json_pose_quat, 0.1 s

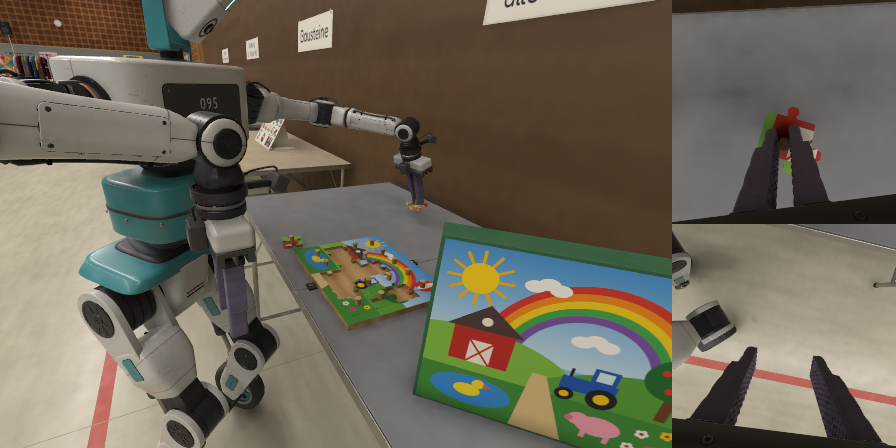R 354 -223 128, 0 0 -100, 79 -62 0, 58. L 502 582 85, 20 29 -94, 82 -58 0, 12. Base. Camera 639 -542 458, -33 85 -40, 92 38 4
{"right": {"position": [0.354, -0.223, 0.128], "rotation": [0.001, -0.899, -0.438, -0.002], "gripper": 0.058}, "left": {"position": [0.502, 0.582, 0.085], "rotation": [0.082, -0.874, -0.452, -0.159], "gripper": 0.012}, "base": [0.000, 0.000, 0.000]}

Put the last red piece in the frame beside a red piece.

{"left": {"position": [0.477, 0.525, 0.084], "rotation": [0.087, -0.863, -0.474, -0.151], "gripper": 0.000}}
